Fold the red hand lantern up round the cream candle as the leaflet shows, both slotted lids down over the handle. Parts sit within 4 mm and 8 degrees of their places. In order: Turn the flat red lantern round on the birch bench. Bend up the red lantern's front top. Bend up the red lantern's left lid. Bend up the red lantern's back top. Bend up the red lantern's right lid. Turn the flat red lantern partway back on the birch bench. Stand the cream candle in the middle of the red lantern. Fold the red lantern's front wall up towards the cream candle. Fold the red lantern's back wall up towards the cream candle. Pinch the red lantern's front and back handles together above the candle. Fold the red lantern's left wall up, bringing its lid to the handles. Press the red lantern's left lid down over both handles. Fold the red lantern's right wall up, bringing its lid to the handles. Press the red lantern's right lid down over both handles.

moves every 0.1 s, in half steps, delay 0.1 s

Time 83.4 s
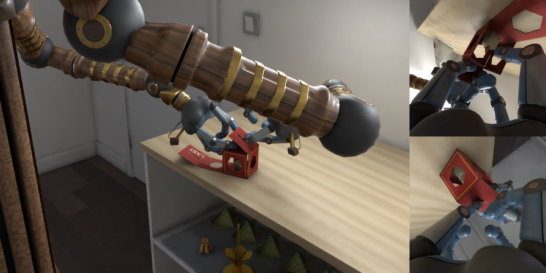C525 R525651577429557541450418529014t500500679i534500632m500534632r466500632e557587448 L515656578579552467462583540015t500560679i514498679m500525623r483499679e361600632

Rt500498501 Li501505500
Rt500499500 Li500503499
Li499502498
Rt500499500 Li499499498
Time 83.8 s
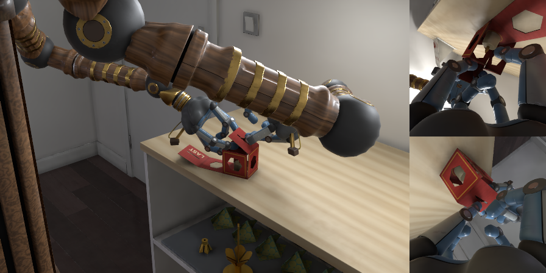C525 R525651577429557541450418529014t500500679i534500632m500534632r466500632e557587448 L515656578579552467462583540015t500560679i515501679m500525623r483499679e361600632

Li499497498
Li499496500
Li500496501
Li500499501
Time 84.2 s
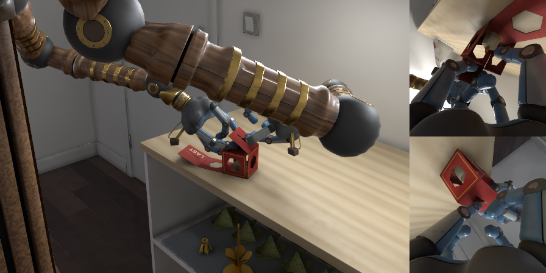C525 R525651577429557541450418529015t500500679i534500632m500534632r466500632e557587448 L515656578579552467462583540015t500560679i514498678m500525623r483499679e361600632

Li500502501
Li501503501
R498500498 L498498498492500503500
L500496498485500509500i500501500
